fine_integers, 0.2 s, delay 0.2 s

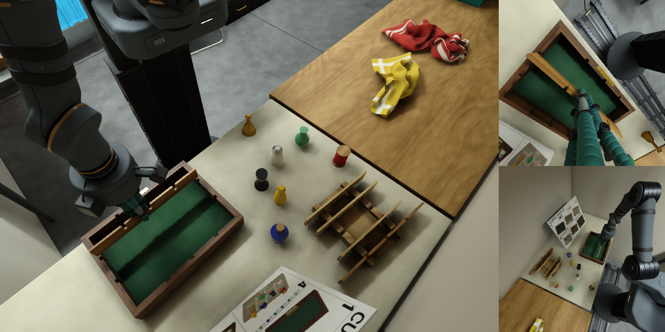R 420 -264 83, 0 0 -100, -99 -14 0, 10. Base. Camera 780 -206 672, -45 30 -84, 59 80 -3
42008,-26352,8257,23739,-20541,31,1014,0,0,0

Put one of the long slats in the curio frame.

42190,-26455,5064,23814,-20615,-73,31,-12,-2,4
